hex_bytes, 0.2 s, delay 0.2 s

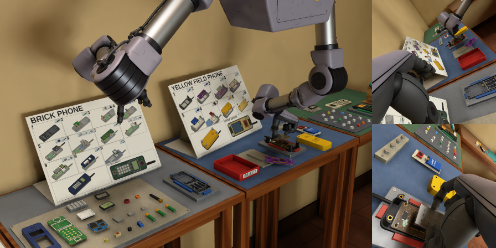R 365 720 1676, 0 100 0, 86 0 50, 16, tips 15 24 109, 23 67 110, 5 44 65, -12 41 58, -27 38 53. L -176 474 1341, 14 98 11, -64 17 -75, 96, tips 15 12 123, 26 -105 124, 5 -106 125, -16 -106 122, -40 -102 103. Base. Camera 767, -1 36 93, 100 3 0

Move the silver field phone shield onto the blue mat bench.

8278417FF800800800FBB800800800800800800800800800800800800800800800800800800800800800000800800800800800800800800800800800800800800800800800800
